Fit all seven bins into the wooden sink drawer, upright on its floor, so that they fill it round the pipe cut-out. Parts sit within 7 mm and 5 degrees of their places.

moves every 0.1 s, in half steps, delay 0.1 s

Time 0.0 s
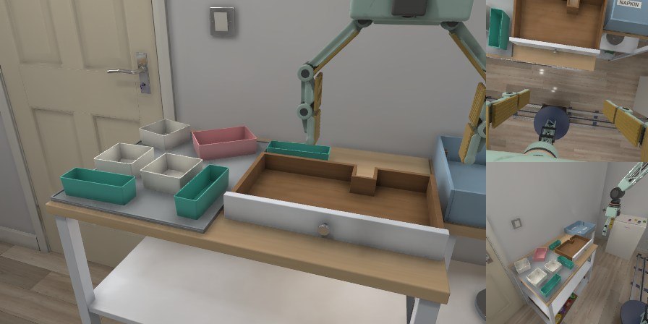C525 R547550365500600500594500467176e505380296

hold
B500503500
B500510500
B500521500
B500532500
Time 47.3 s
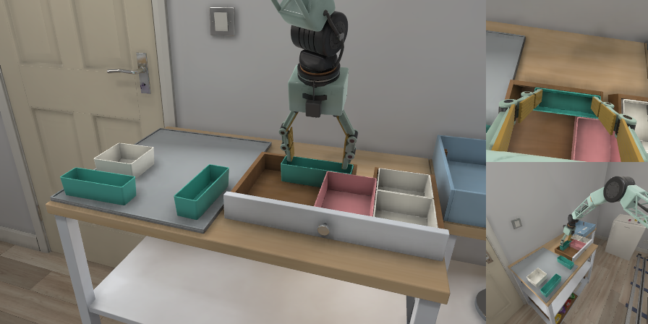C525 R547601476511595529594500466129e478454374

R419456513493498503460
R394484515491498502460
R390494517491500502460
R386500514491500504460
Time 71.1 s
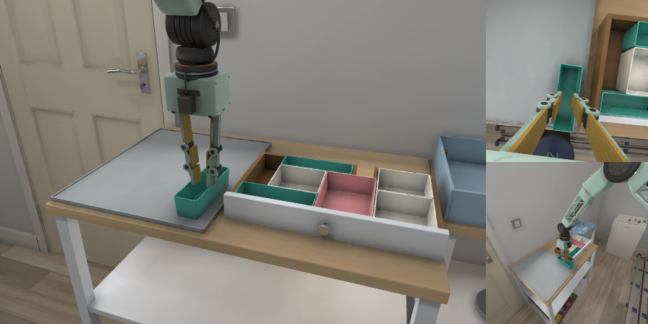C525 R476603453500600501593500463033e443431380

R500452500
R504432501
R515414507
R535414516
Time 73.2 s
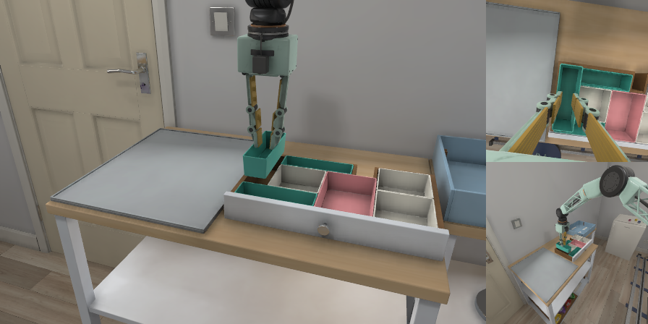C525 R514587471500600500594500466033e461446381

R502530502
R500536502502500498500
R500540500
R500540500
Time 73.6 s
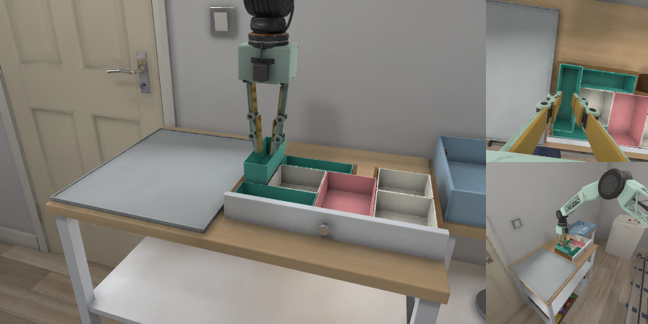C525 R514593471500600500594500466033e462449383

R500540500500500500500
R500536500
R500528500
R498520498
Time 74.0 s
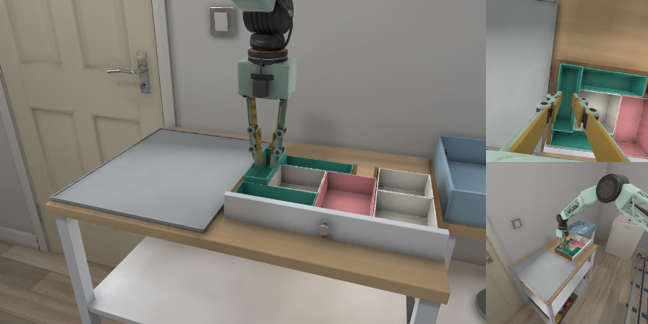C525 R514601471500600501594500466033e463453385

hold
R500502500
hold
R500500502500500500490
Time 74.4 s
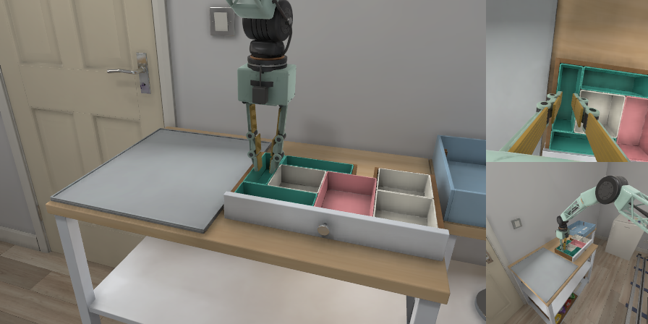C525 R514604471500600501594500466033e463455385

R500500500500500500490
R500500500500500500490
R500498500500500500490
R500498500500500500486
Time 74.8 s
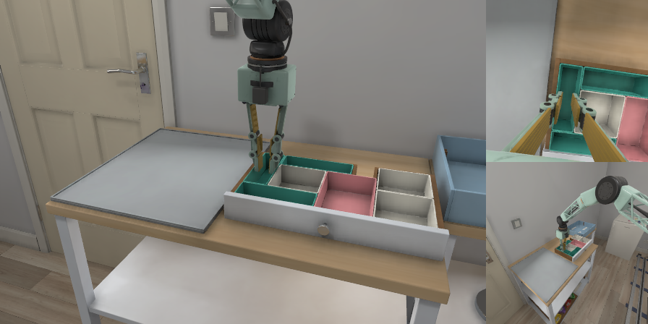C525 R514604471500600501594500466025e463455385

R500500500
hold
hold
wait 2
R500488500
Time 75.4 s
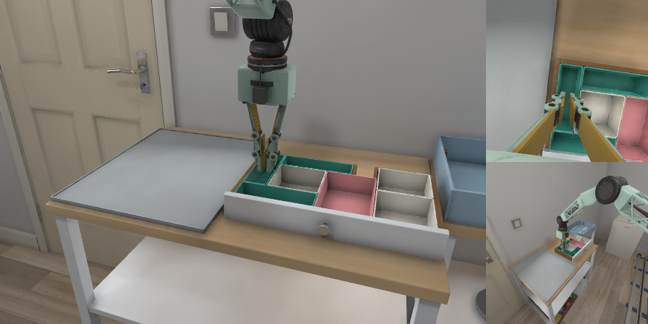C525 R514604471500600501594500466011e463455385

R500472500
R497444495
R494424489
R482410469
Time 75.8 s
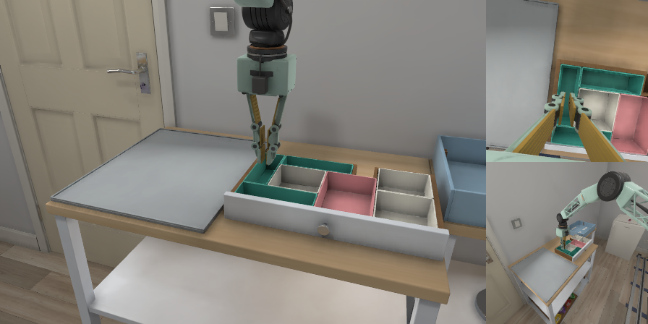C525 R513596470501600501594500466011e462451383

R472410453500500502540
R466414441498500502540
R465420437498500502540
R469432446498500502540
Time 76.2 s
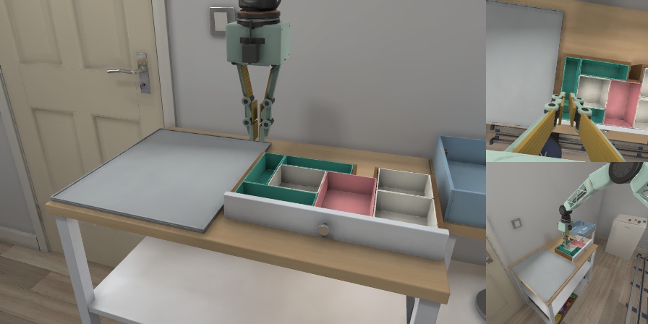C525 R508577460501600502594500466015e457432374

R475446456496500501540
R482466469495500503540
R488480481495500503540
R496490491495500503540
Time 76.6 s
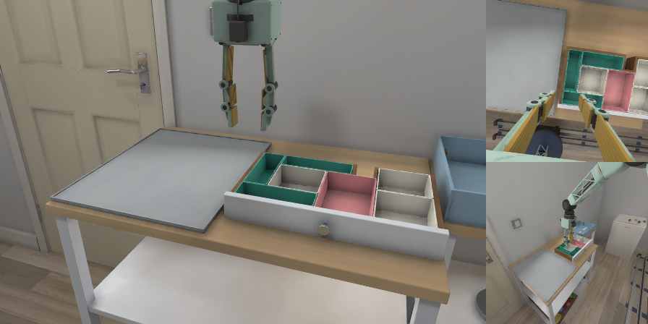C525 R503567452501600502594500466071e451419365

R498500498498500502540
R500502500498500502540
R500500500500500500540
R500500502500500500540
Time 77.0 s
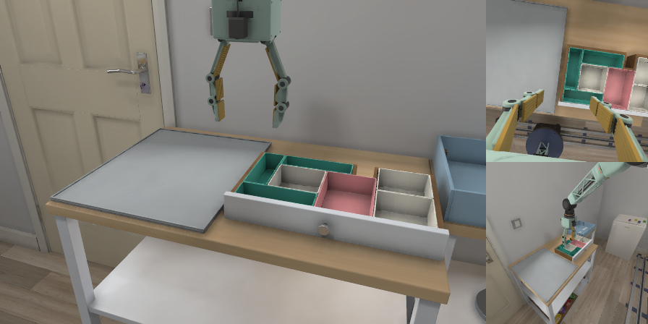C525 R502566451500600501594500466129e451418365

R500500500500500500540
hold
hold
hold
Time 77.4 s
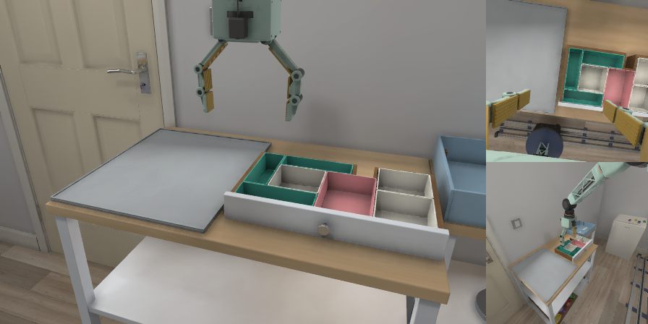C525 R502566452500600501594500466176e451418365

hold
hold
hold
hold
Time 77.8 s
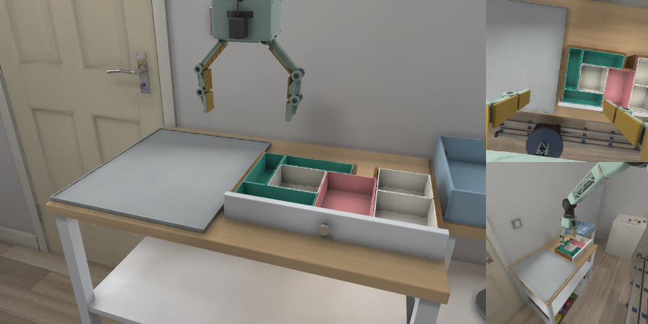C525 R502566452500600501594500466176e451418365

hold
hold
hold
hold
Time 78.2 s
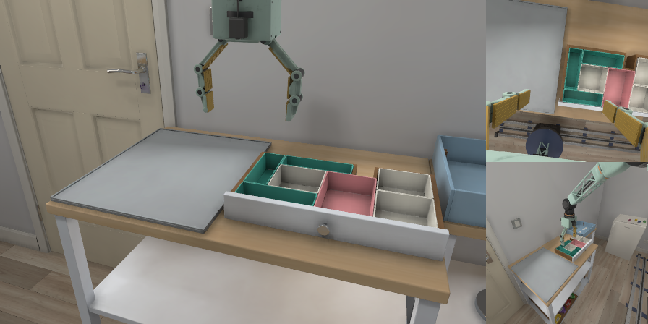C525 R502566452500600501594500466176e451418365

done
